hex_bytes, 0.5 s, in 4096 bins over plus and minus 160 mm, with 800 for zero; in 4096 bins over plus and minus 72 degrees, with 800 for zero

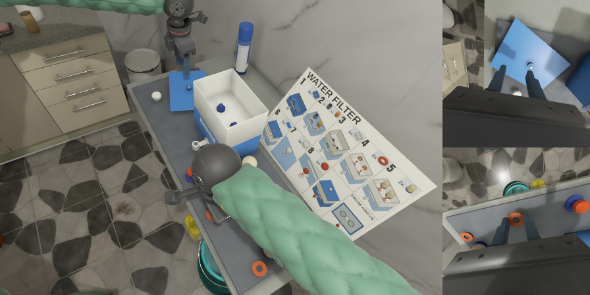R 14 615 238, 0 100 0, -48 0 87, 31. L -94 578 715, 0 100 0, 48 0 -88, 42. Camera 664, 4 82 57, 100 -5 0

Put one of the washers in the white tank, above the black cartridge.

7BE86B285800800800FFF7FF7FF8008008008009D9
